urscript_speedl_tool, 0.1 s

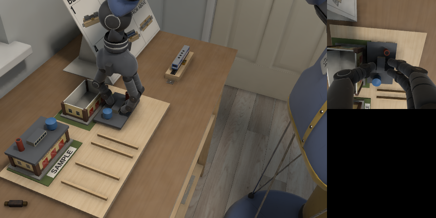R -92 611 704, 0 100 0, 94 0 -35, 30, tips 0 -26 176, 15 26 178, -15 26 178. Camera 667, 4 67 74, 100 -6 0

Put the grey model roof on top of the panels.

speedl(in_tool([-0.002, 0.006, 0.016, -0.03, 0.02, 0.00]), a=5)
rq_move(205)
set_thumb([0.000, 0.000, 0.000])
set_index([0.000, 0.000, 0.000])
set_middle([0.000, 0.000, 0.000])
